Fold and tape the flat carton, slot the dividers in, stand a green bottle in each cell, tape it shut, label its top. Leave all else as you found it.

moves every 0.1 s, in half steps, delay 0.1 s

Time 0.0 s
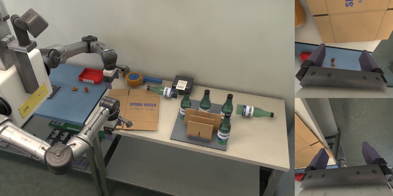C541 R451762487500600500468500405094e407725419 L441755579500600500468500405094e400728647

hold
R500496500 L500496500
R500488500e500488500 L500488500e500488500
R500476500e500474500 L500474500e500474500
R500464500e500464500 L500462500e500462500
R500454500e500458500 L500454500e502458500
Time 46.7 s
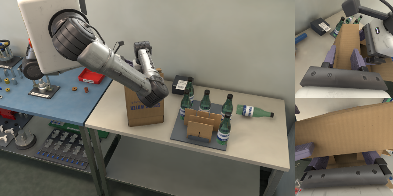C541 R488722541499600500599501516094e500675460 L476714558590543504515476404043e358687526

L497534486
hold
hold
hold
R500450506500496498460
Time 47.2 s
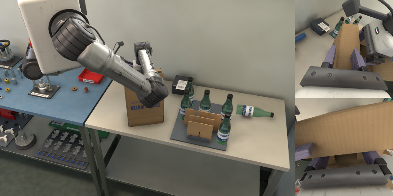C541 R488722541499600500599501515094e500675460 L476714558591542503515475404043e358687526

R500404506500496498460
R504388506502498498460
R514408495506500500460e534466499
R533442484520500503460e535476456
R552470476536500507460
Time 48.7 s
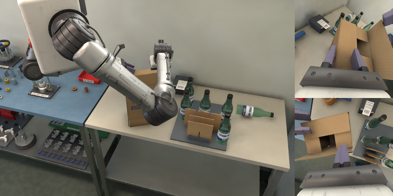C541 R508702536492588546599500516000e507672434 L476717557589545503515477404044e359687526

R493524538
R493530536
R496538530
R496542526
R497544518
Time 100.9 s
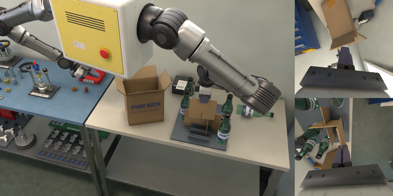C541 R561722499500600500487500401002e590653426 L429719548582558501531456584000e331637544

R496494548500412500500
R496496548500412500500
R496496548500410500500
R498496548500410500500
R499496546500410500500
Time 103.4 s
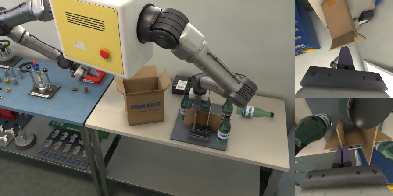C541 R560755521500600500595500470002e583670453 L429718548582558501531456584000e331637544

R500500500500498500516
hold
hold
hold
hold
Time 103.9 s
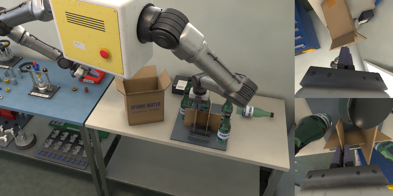C541 R560755520500600500596500471013e583670453 L429718548582558501531456584000e331637544

hold
R500494500
R500464500e516480495
R502436498500506500500e527470490
R510446497496536506500
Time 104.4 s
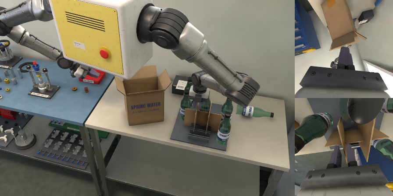C541 R560747521500600500595500469018e586666451 L429718548582558501531456584000e331637544

R513476493489568513500
R515492493487586515500
R517496493487590515500
R519498491487588515500
R519498493487584515500
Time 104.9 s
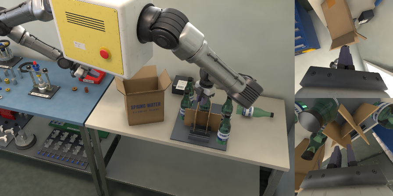C541 R564744519486599495554503416018e585667448 L429718548582558501531456584000e331637544

R512498495491564511500
R508500497495542508500
R504500500498520504500
hold
hold
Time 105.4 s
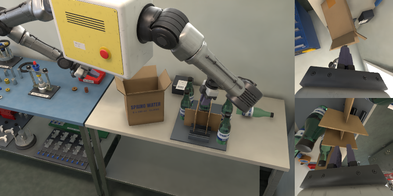C541 R566743518476597497514500401018e584668444 L429718548582558501531456584000e331637544

hold
R500516500500530500500e494504494
R500532502500560500500
R500540500500560500500
R500540500500544500500
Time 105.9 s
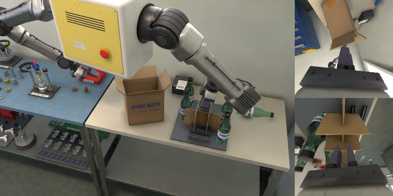C541 R566748518476597503486500401018e582669443 L429718548582558501531456584000e331637544

R502542500500524500500
R500546500
R498548502
R500544500500500500482
R500526500
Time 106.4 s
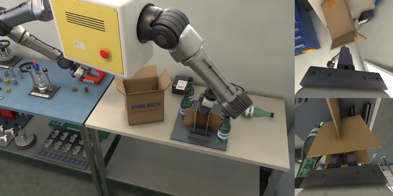C541 R566760518476597507471500404018e576675443 L429718548582558501531456584000e331637544

hold
R500502500
hold
hold
hold
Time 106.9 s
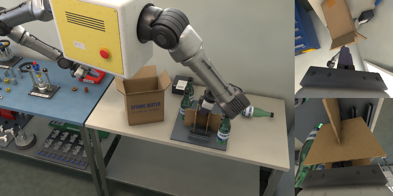C541 R566763518476597507471500404003e575677445 L429718548582558501531456584000e331637544

hold
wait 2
R502452500
R500406500
R502388498e544452469
R500390500
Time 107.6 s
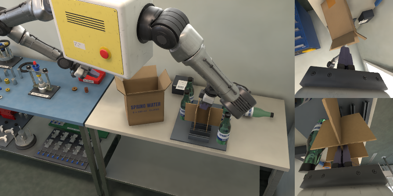C541 R566750518477597507470500404002e578673441 L429718548582558501531456584000e331637544

R500388500
R500388500
R500388500
R500388500
R498390500
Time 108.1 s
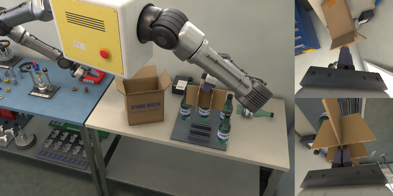C541 R566719518477597507470500404002e589660436 L429718548582558501531456584000e331637544

R496394502
R485406507
R471422512500498500500
R448444520500492500500
R430464527500484500500
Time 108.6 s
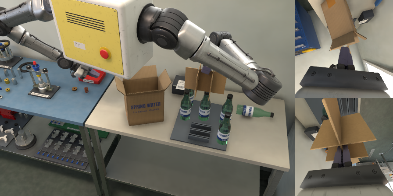C541 R562694520477597507472500404002e594652437 L429718548582558501531456584000e331637544

R413484532500482500500
R403496537500482500500e474548580
R397502538500482502500
R397502538500482502500
R397500536500482500500
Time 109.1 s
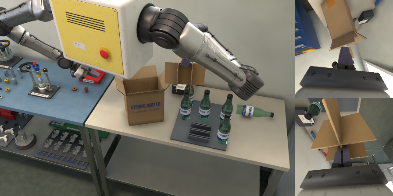C541 R536691529476597503488500401002e588664457 L429718548582558501531456584000e331637544

R397500538500482500500e449536592
R397502538500484500500e459514597
R397502538500482500500e457508595
R399500539500482500500e441514590
R397500538500482502500e443506590
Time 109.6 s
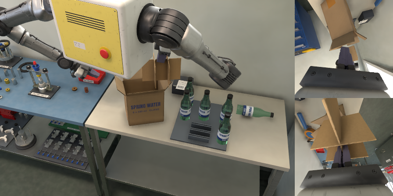C541 R505691540476597498507499400002e571673487 L429718548582558501531456584000e331637544

R397500538502482502500e447492592
R407500535502484500500e442492580
R442500520
R481500507
R502500500
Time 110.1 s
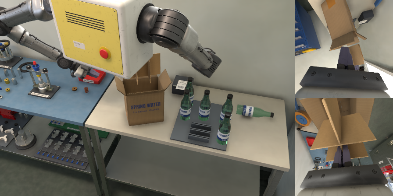C541 R486692547476597496518500402002e559672503 L429718548582558501531456584000e331637544

hold
R500500500500498500500
hold
hold
hold
R502524506492502503500
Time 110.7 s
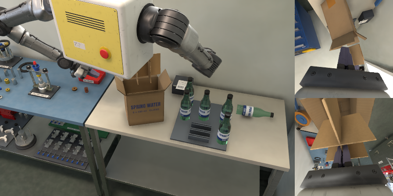C541 R486692547476597496518500402002e560672503 L429718548582558501531456584000e331637544

R505546514484504505500
R505556516481506507500
R505552514485506507500
R503544508492504503500
R500532502
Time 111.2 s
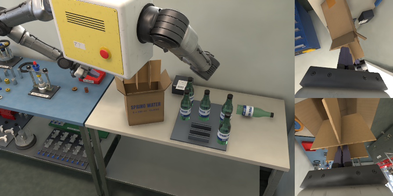C541 R487703550472595485515489402002e557674501 L429718548582558501531456584000e331637544

R500522502
R504514504
R506512504
R502514500
R498518494504500498500
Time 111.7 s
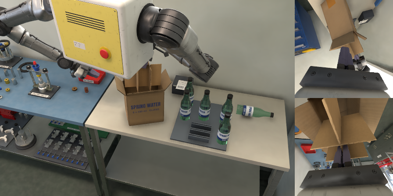C541 R488709551471594484514488402002e556676500 L429718548582558501531456584000e331637544

R495524488510498497500
R493534481516498495500
R493538481519500493500
R497524488512500497500
hold
